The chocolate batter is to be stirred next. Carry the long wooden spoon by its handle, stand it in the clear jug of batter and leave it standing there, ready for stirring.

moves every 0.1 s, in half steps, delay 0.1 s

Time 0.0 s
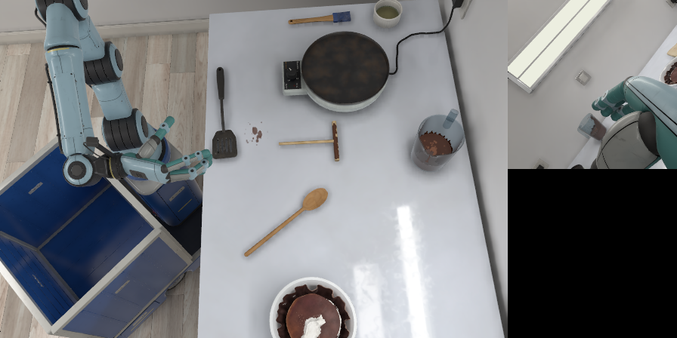C567 R440757380573506568568495427114t518487647i525624648m505625649r485625645l467623622e363728466

hold
Rm500498500
Ri497500500m500477498r500488501l500497501
Ri495500500m500448482r500451492l502474508
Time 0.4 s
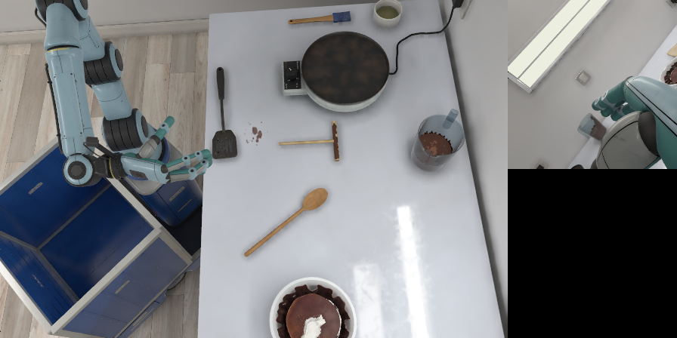C567 R440757380573506568568495427114t518487647i525624648m505623649r485625645l467623622e363728466

Ri494500499m502437454r502431465l507437495
Rm503456450r503443437l509429461
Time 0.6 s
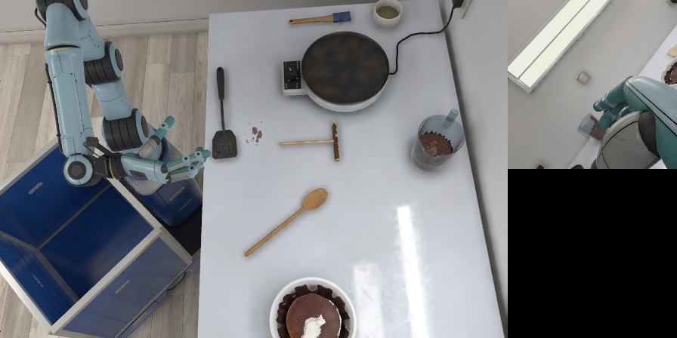C567 R440757380573506568568495427098t518487647i521623648m504582638r485588641l468604629e363728466

Ri498502499m502482466r503475446l506456446
Rl501489459
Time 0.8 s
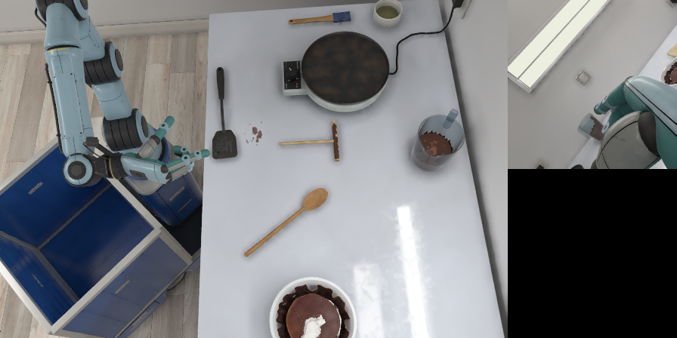C567 R440757380573506568568495427082t518487647i519620649m507554600r488548594l475547601e363728466

Rm500499492l500501485
Ri499500500r500500498l500502493
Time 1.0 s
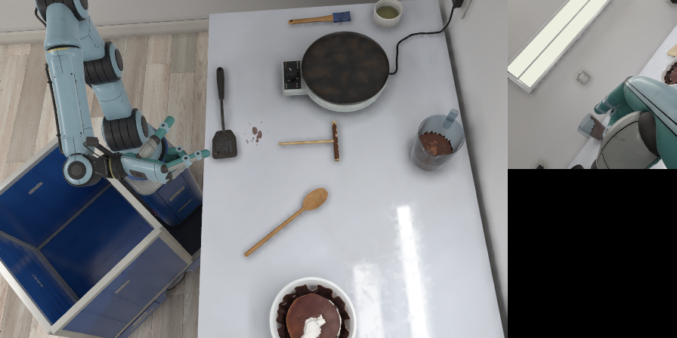C567 R440757380573506568568495427081t518487647i518621649m507552594r488548580l474545576e363728466

R509518482497502509500t500503501i500496500l501501496
R525546456491506522500t500507501i500493500
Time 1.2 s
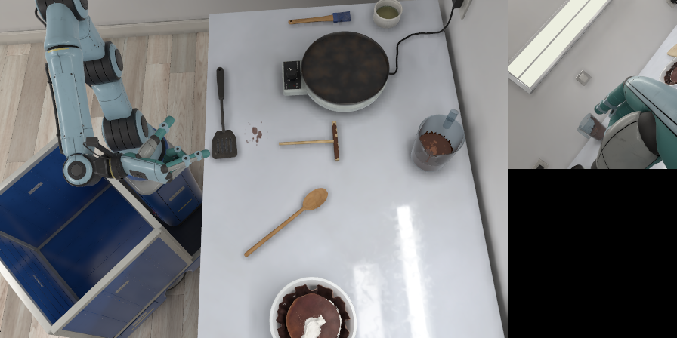C567 R440757380573506568568495427081t518487647i518620649m507552589r488548579l474546572e363728466

R538572429485508533500t500510501i500491500
R542584421482510537500t500511500i500491500
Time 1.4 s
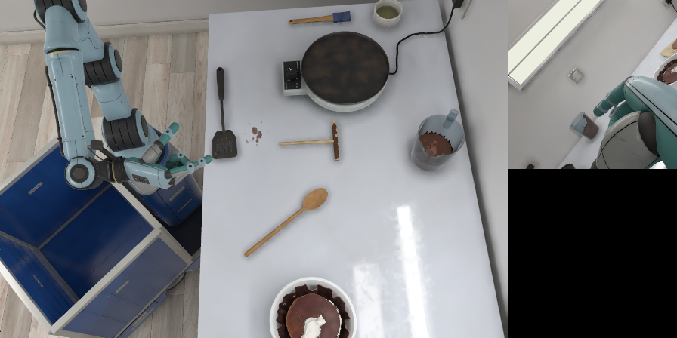C567 R443762375574513566567498426073t518493648i518614649m507552589r488548579l475546571e363727464

R540590417480510540500t500510500i500490500
R536592419478508540500t500510500i500489498
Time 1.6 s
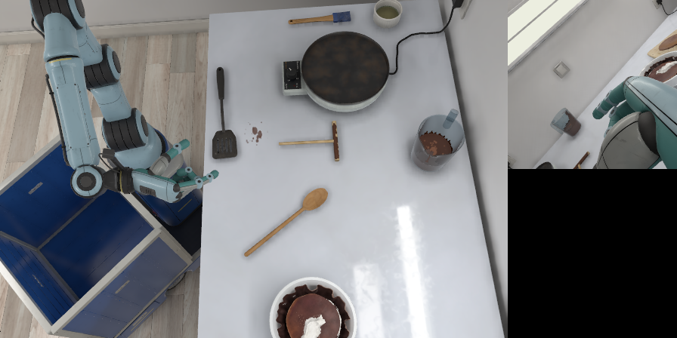C567 R447770368573525563565501424062t518500648i518608649m507552589r488548579l475546571e363726457

R532592418474506541500t500510500i500489492
R530590418472506539500t500510495i500490486
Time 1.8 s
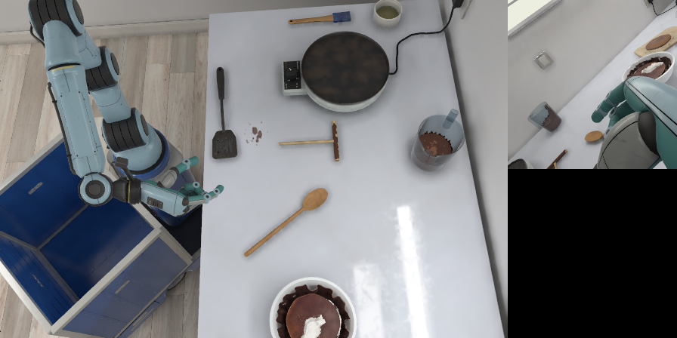C567 R450779361570538560564504423052t518506648i518600648m507552589r488548579l475546571e364725451

R528588421470504539500t500510488i501491484
R526586421469502537500t500509484i501492489
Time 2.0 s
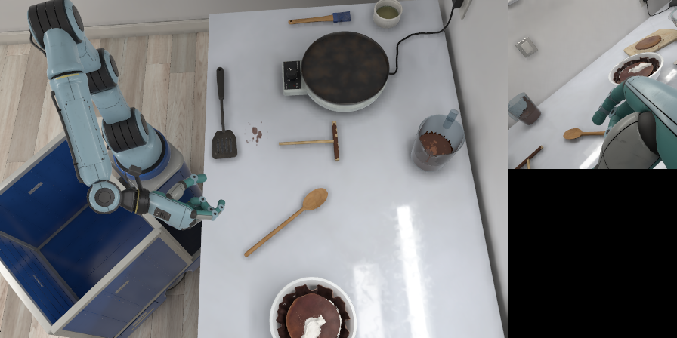C567 R452787354566551555562504422041t518513645i518592638m507552589r488548579l475546571e365724444

R524582421467502535500t501507485i502491495
R522578420467500534500t501508491i501491499
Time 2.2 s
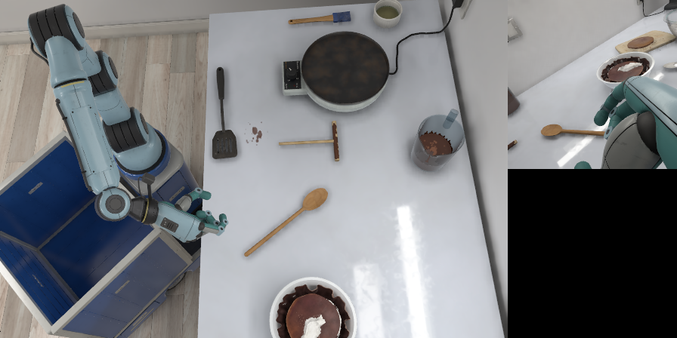C567 R454795347560563550562504422032t519520634i519587630m507552589r488548579l475546571e366724438

R519570426468500531500t501509496i501494499
R518560434472498529500t501508500i500499500
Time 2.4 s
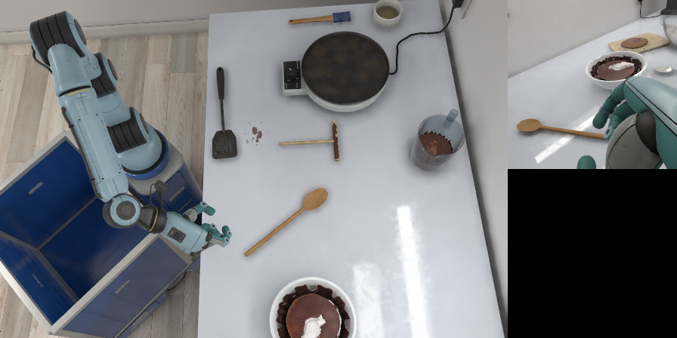C567 R456803339553573544562502421024t520524628i520581630m507552589r488548579l475546571e368724433

R513542453477498520500t500503500i501494498m500500498r500500499l500500499
R506522475t499495500i500499500m500501500r501500500l501500500
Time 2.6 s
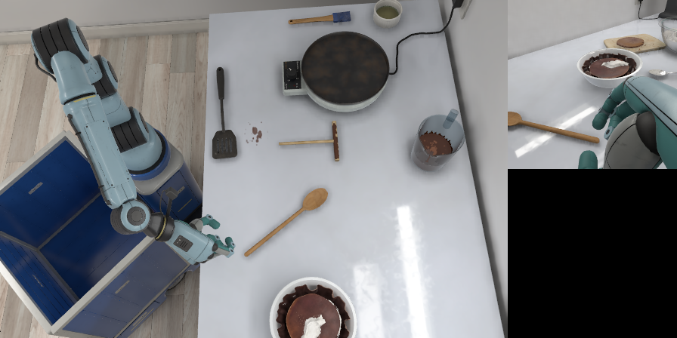C567 R457808333546580538562501422019t520530629i520580630m507552589r488548579l475546571e370724428

Rt500497499r500500501l501500500
R500500498t501502500m500500501r500500501l500500501
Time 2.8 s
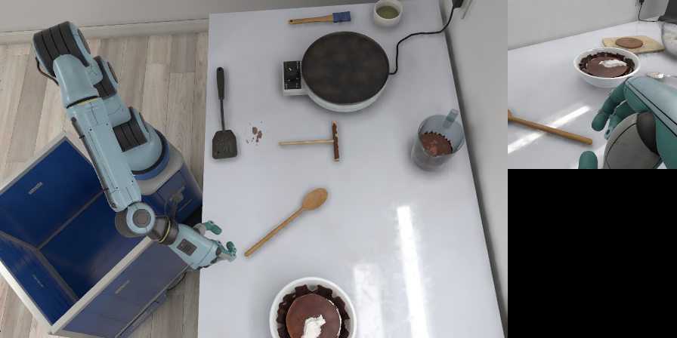C567 R457810331544583535563500422020t519527628i521578629m507552588r489548578l475546571e371725426

hold
Rt501505500
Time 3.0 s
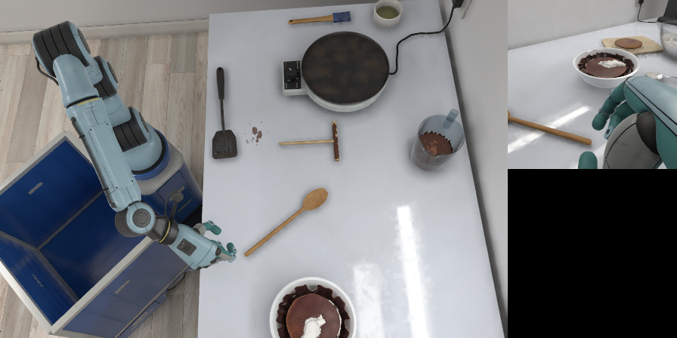C567 R457810331544583535563500422019t520529628i520579629m507552588r488548579l475546571e371725426

R515506504t500507497i501493497m500500498r500500498l500500498
R538516510t500502500i500501500m501500500r500500499l500500499
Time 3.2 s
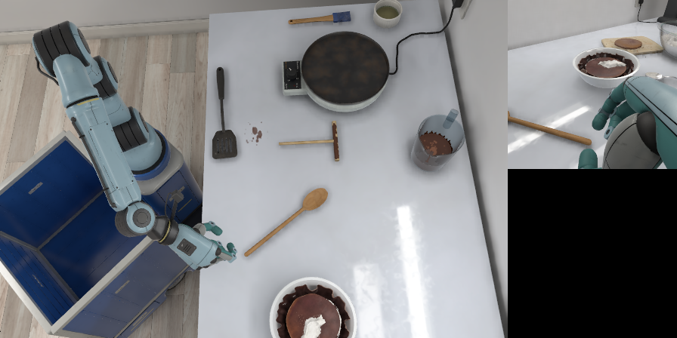C567 R458810331544583535562500422016t521531628i521579629m507552588r488548579l475546571e371725426

R567532516500502502500i500502501m500500501
R588546521m500500501r500500501
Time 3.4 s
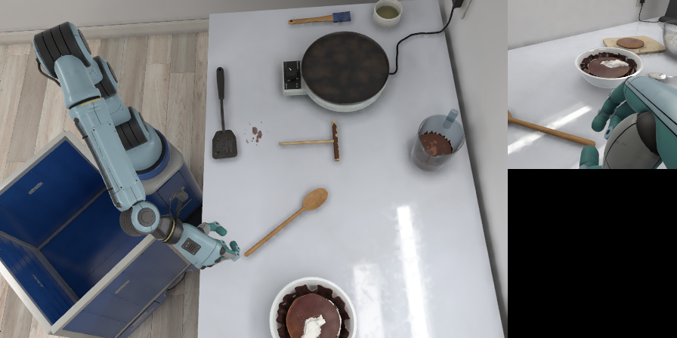C567 R461812332544583535563500422013t521534627i521577629m508552588r488548578l474546570e372725425

R597558523500502500500t500499500
R594568522
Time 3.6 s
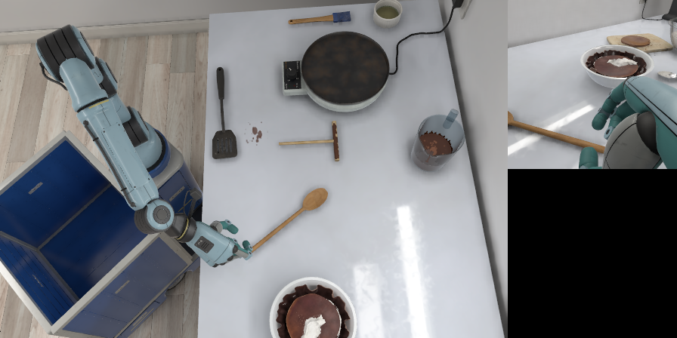C567 R469816334543583535562500422015t520533628i521579630m507552588r488548578l474546570e374725423

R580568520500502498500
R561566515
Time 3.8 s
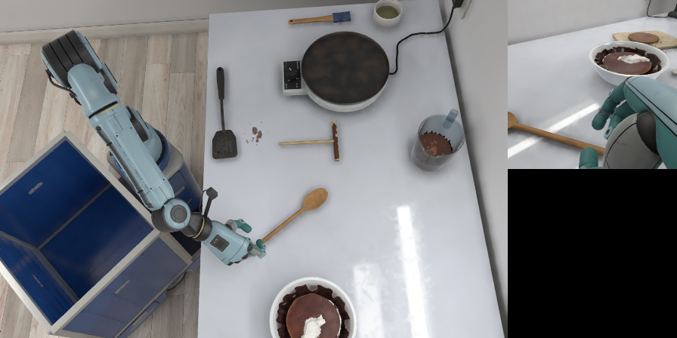C567 R478822336543583535562500422015t520533628i521579630m508552588r488548579l474546570e377726420

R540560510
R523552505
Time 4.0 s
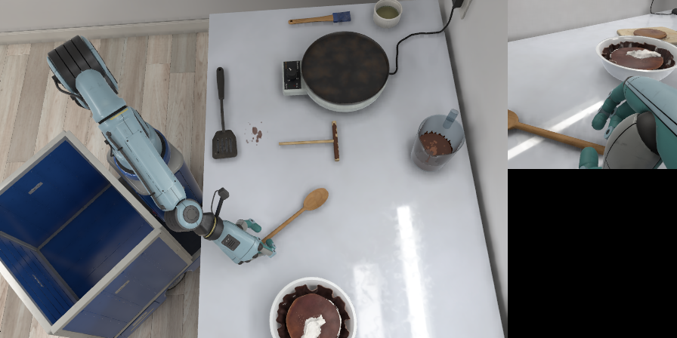C567 R483828337544583534562500421015t520533628i521579630m508552588r488548579l474546570e380728417

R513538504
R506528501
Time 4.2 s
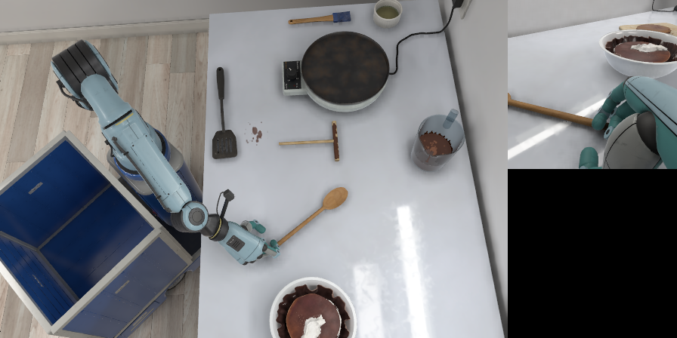C567 R485832338544583534562500421015t520533628i521579630m508552588r488548579l474546570e383729414

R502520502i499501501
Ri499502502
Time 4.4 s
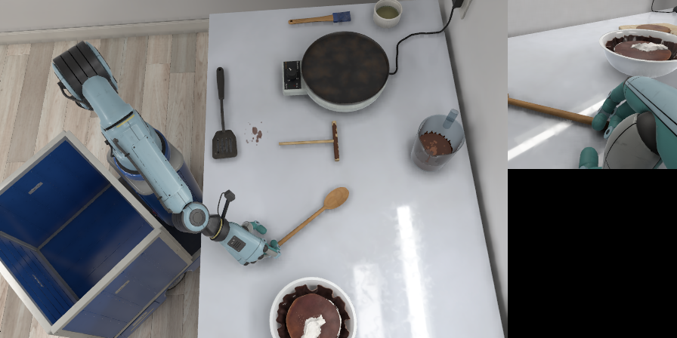C567 R485833337545583533561499421014t520533628i522577628m508552588r488548579l474546570e383730414

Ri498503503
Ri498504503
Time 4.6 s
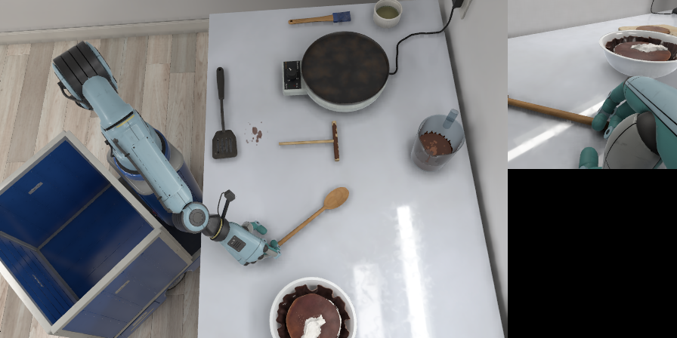C567 R485833337545583533561498421014t520533628i521577627m508552588r488548579l474546570e383730414

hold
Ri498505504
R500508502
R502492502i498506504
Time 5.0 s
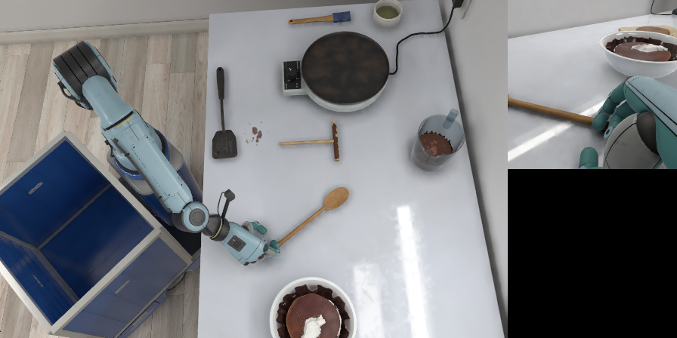C567 R485833338545583532561498421014t520533628i521577628m508552588r488548579l474546570e383730414

R519480503i498506504
R545474503
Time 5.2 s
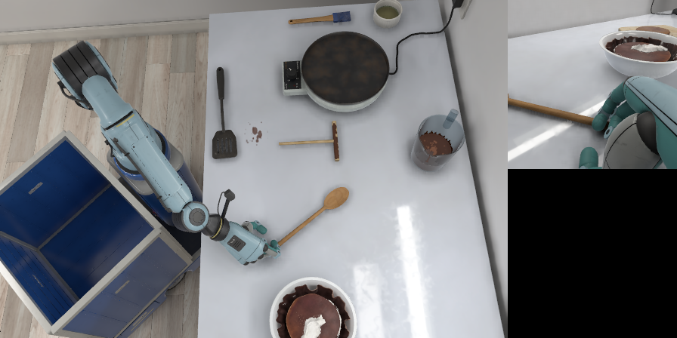C567 R485832338545583533561498421015t520533628i521578629m508552588r488548579l474546570e383730414

R567480502502502502500i499500500
R577496502i501497498
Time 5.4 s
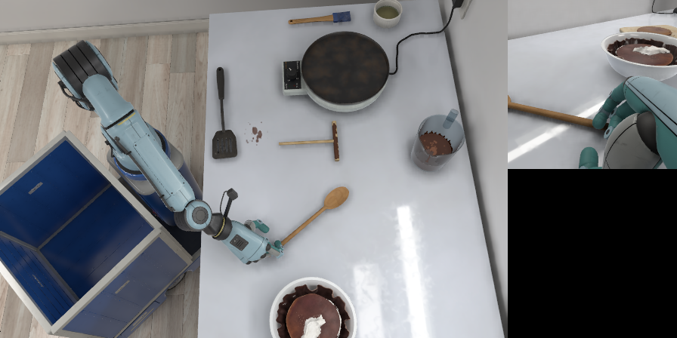C567 R488830338544583534561499421017t520533628i520583632m508552588r488548579l474546570e384729414

R563514502
R539526502
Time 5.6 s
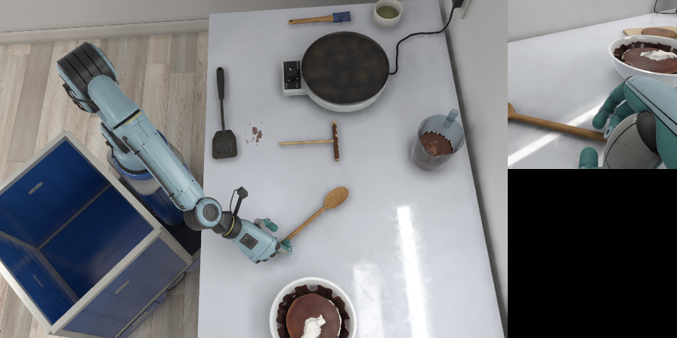C567 R495829338544583534561500421017t520532628i520582631m508552588r488548579l474546570e387730412

R516530500i500499499
R504526499
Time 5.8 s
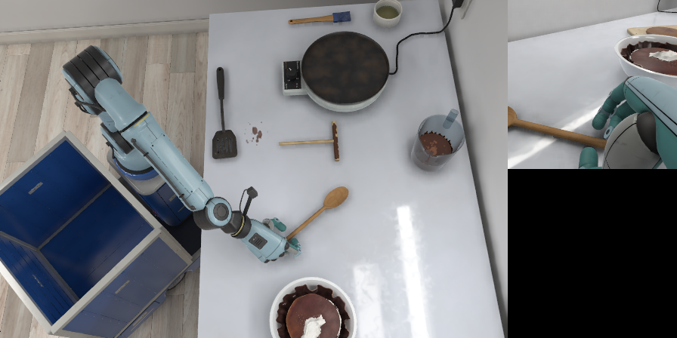C567 R499831338544583534561500420016t521532628i520580630m508552588r488548579l474546570e390731410

R500518500
Rl501500501
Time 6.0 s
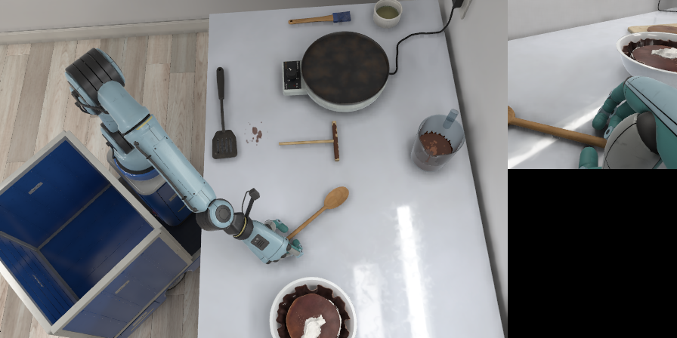C567 R500833338544583533561500420015t521532628i520580630m508552588r488548578l474546570e391731409

hold
hold
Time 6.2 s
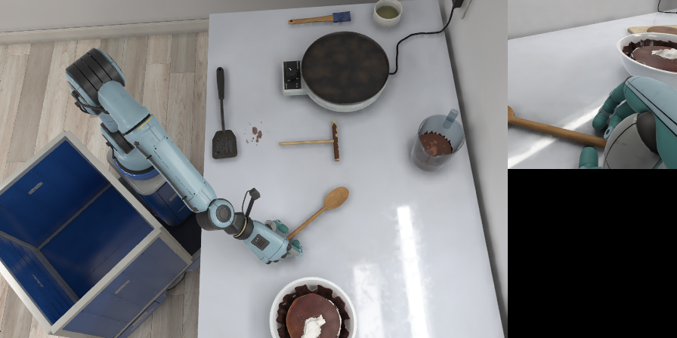C567 R500833338544584533561499420015t520532628i520580629m508552588r489548578l475546570e391731409

hold
Rt500503500i500496500
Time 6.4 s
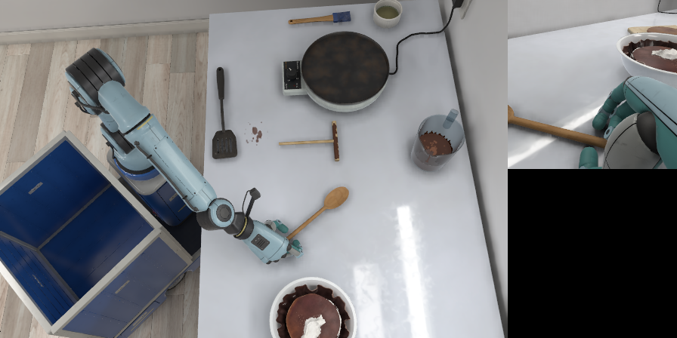C567 R500834338543584532561499421015t520532628i520580629m508552588r489548577l475546570e391731409

Rt500505500i500495500
hold
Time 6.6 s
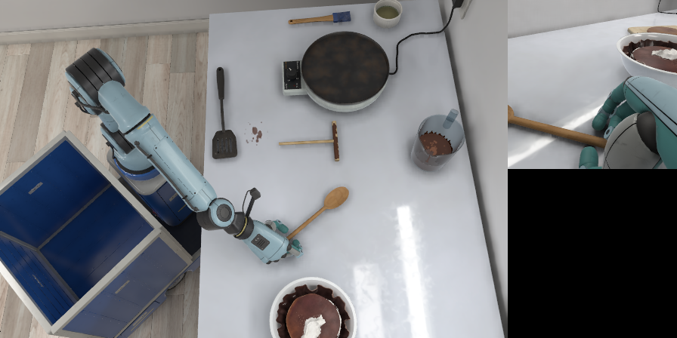C567 R500834338543584532561499421013t521534628i521578630m508552588r489548577l475546570e391731409

Ri501495500
Ri501495500
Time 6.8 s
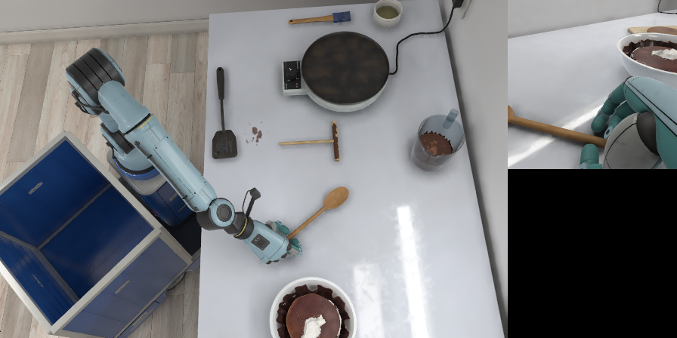C567 R500834338543584532561499421009t521537628i521575630m508552588r489548577l475546570e391731409

Rt500501500i501495500
Rt500502500i500495500
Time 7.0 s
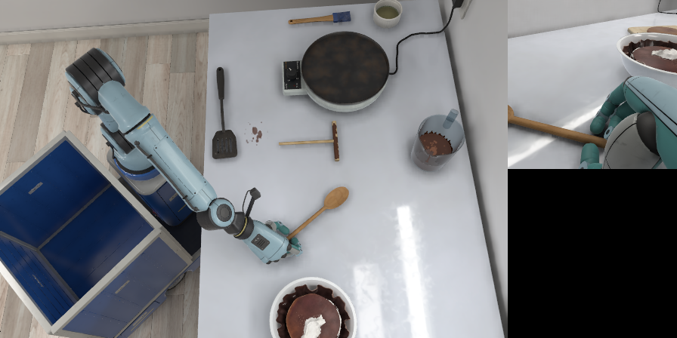C567 R500834338543584532561499421006t520538628i522572630m508552588r489548577l475546570e391731409

Rt500503500i500495500
Rt500503500i500495500
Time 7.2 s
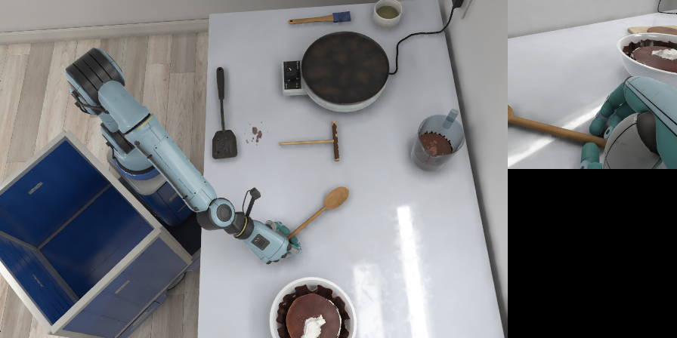C567 R500834338543584532561499421004t521539628i522569630m508552588r489548577l475546570e391731409

Rt500504500i500498500
Rt500504500i500500499
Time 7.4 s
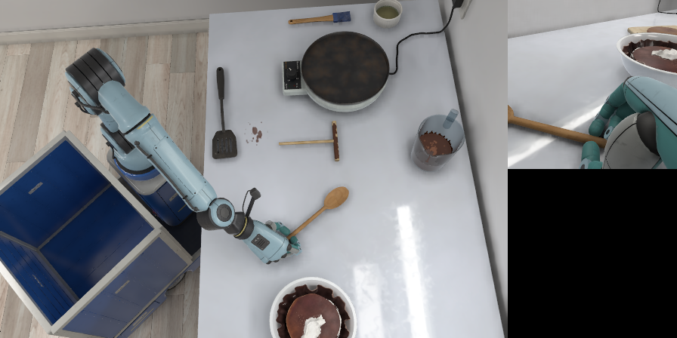C567 R500834338543584532561499420001t521541628i522568630m508551588r489548577l475546570e391731409

Rt500504500i500500499
Rt500500499i500498499
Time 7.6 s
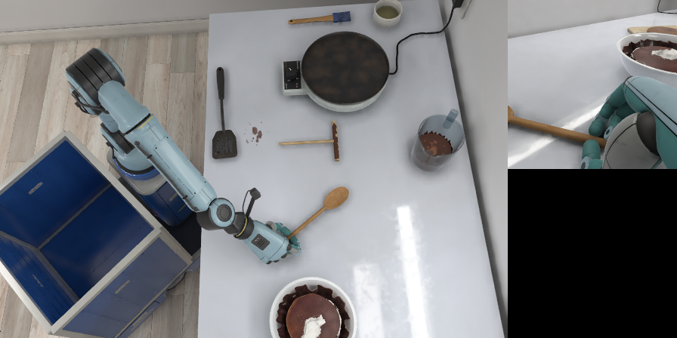C567 R500834338543584532561499420000t521543628i522568630m508552588r489548577l475546570e391731409

Rt501503498i501495498m500500499r499500500l499500499
R498508502m500500497r500501498l500501498
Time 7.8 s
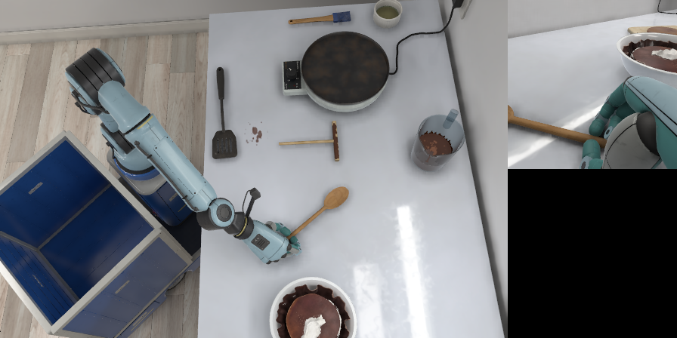C567 R500834338543584532561499421000t521543628i522568630m508552588r489548577l475546570e391731409

R499498504i501495498m500500496r500501497l500501497
R499482504t500504498i501494498m500500496r500500497l500501497
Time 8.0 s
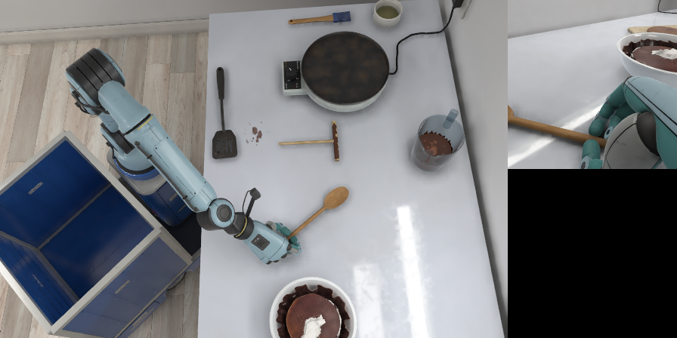C567 R500834338543584533561500421000t521543628i522567630m508552586r488548576l475547569e391731409

R501462504t500505497i501494497m500500496r500500497l500500497
R505438503500500498500t500507497i501493497m500500496r500500497l500500497
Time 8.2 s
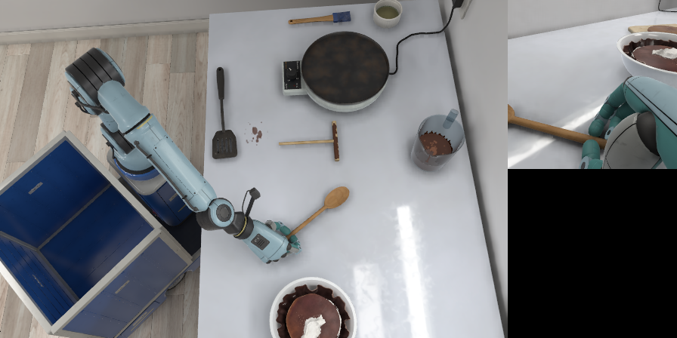C567 R500832338544584533561500420000t521542628i522567630m508552583r488548574l475548567e391731410

R509422507496498499500m500500496r500501497l500501497
R518402511488494500500m500500496r500501497l500501497
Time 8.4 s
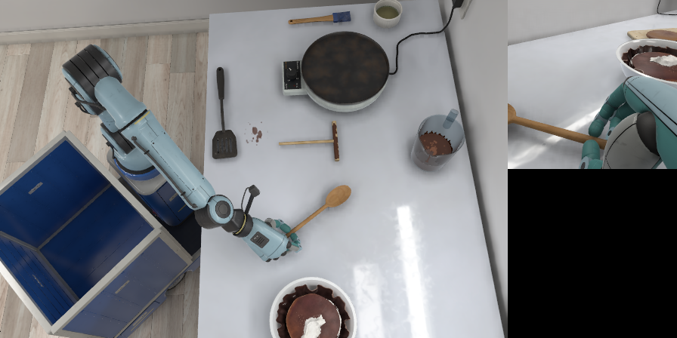C567 R501827339544583533561500420000t521542628i522567630m508552581r489548572l475548565e389730411

R527384518478488503500m500500496r500501497
R539376526470484505500m500501497r499501497l500501498
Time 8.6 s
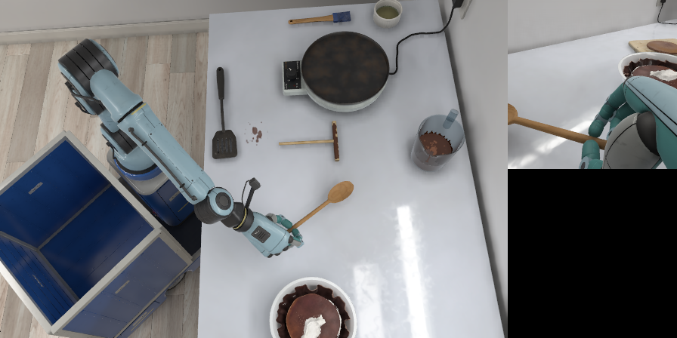C567 R502818340543585531562496422000t521542629i522566630m508552578r489549570l474549563e387728414

R546376533462482506500
R555380538460480506500t501509496i502493496m500501498r499501498l500501499
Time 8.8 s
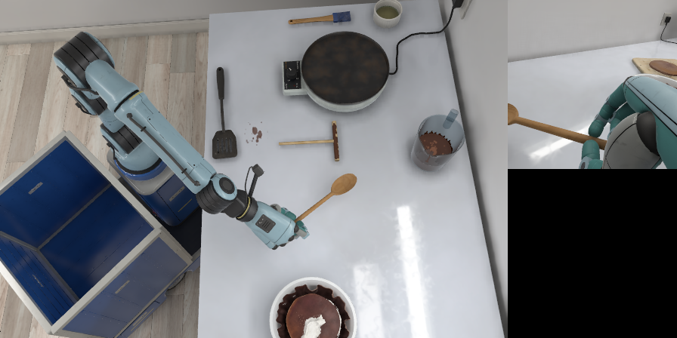C567 R505807342540588524566490426000t521542629i522566630m508552576r488550568l474549562e385726417

R561384543459480506500t501510495i502492495r500502499
R568390546459480506500t501511494i502491495m500501499r500502499
